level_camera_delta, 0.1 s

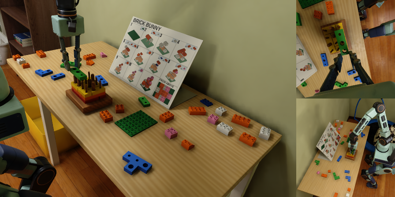R -269 394 845, -1 100 0, -76 -1 -65, 27. Base. Camera 539, 4 53 85, 100 -7 0

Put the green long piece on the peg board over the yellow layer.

R500501500500500500490 B500500500
